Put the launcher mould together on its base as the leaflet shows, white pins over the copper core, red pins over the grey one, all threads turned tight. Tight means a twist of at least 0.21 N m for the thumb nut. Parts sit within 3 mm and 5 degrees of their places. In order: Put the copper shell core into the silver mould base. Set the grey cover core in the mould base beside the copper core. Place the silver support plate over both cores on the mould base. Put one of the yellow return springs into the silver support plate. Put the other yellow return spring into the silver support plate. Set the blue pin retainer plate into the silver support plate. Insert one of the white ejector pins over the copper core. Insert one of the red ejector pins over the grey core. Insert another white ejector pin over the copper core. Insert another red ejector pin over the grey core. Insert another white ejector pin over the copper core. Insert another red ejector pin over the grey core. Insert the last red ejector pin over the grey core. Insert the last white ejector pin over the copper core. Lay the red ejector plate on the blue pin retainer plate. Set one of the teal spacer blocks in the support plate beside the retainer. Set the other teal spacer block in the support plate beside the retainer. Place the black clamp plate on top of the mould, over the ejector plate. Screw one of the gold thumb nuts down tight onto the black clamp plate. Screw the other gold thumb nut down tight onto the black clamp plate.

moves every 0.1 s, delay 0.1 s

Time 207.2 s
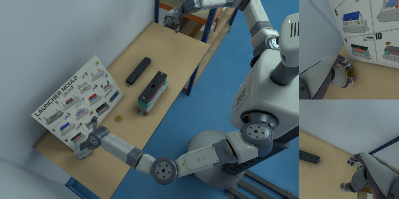C559 R535700492500600500431500572067t515506624i524588625m507588625r490540566l479539560e632660499 L423756323500600500597500524023t515473625i524434626m506435626r490460566l478461560e519697288

Lt502484495i499504498m500505497
Lr500500497l501500497
L500500500t501488497i499507499m500507498r500500497
Lt500489497l501500497
Lr500500497
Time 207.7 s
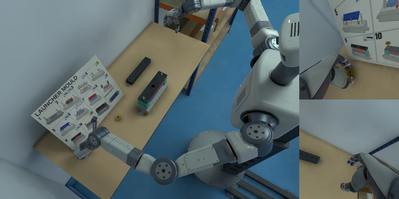C559 R535700492500600500431500572067t515506624i524588625m507588625r490540566l479539560e632660499 L423757323500600500597500524022t515470624i524433625m506434625r490460562l479461556e519697288

Lt500488497i499507498m500506498l500500498
L501499500r500499497l500500498
L504496503
L508492507r500499498l500499498
L519486517
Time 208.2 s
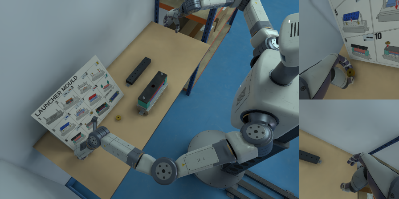C559 R535700492500600500431500572067t515506624i524588625m507588625r490540566l479539560e632660499 L424756324500600500597500524022t514471624i524434625m506434625r490460558l479461553e520697287

L530482525
L538479532r499499499l500499499e502495487
L541477536
L542476537
L542477537r500498499l500499499
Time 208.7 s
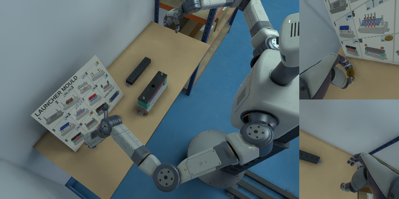C559 R535700492500600500431500572067t515506624i524588625m507588625r490540566l479539560e632660499 L440746338499600500597501524022t514471624i524434625m506434625r490459557l478459551e521695282

L542477537
L542476538e495496510
L542476537e494495514
L542477537e493495518
L542477537
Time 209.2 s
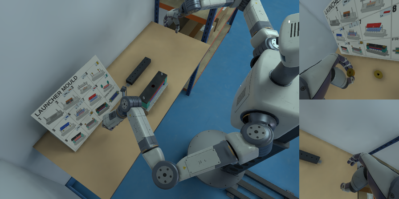C559 R535700492500600500431500572067t515506624i524588625m507588625r490540566l479539560e632660499 L459736355499600500597501524022t514471624i524434625m506434625r490457556l478458551e520694285

L542477538
L542476538
L542477538
L542477538e492487535
L541477536e491475535
